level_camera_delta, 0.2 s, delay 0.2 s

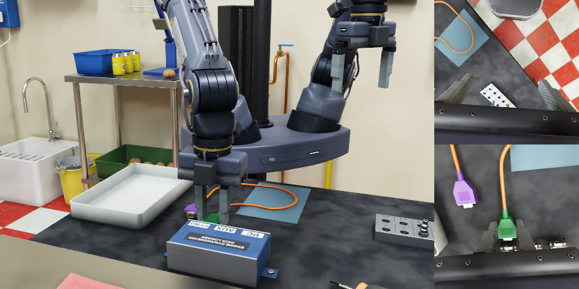R -9 338 671, 0 100 0, 94 0 -35, 30. L 289 131 845, 0 100 0, 91 0 41, 110. Camera 370, 0 29 96, 100 0 0

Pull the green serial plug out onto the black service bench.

R526501493500500500470 L500500500500500500500
